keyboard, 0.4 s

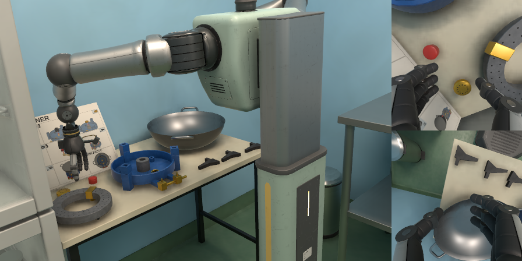R 142 446 1770, 0 100 0, -49 0 -87, 48, tips 0 -33 145, 23 32 146, 0 32 146, -23 32 146. L -488 602 1363, 0 100 0, 12 0 -99, 67, tips 0 43 145, 23 -41 146, 0 -42 147, -23 -41 147. Base. Camera 684, -2 32 95, 100 7 0

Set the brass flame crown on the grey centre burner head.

L> a52 f14 s26 q3
